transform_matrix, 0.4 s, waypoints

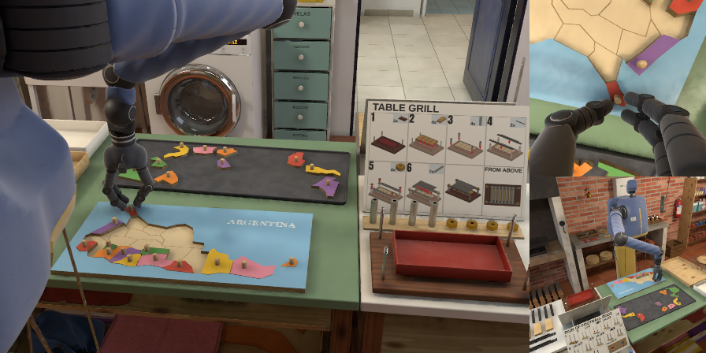R 647 -100 841, -1 4 -100, -11 99 4, 13, tips 0 -19 177, 15 18 178, -15 16 178. Base. Camera -636 -547 1670, 86 5 -50, 5 -100 -2
matrix: -0.993 -0.115 -0.006 0.647 -0.115 0.992 0.042 -0.100 0.001 0.042 -0.999 0.841; gripper: 0.013; thumb: 0.000 -0.019 0.177; index: 0.015 0.018 0.178; middle: -0.015 0.016 0.178
base: 0.000 0.000 0.000

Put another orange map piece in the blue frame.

matrix: -0.991 -0.131 -0.009 0.657 -0.132 0.991 0.036 -0.106 0.004 0.037 -0.999 0.868; middle: -0.015 0.017 0.178
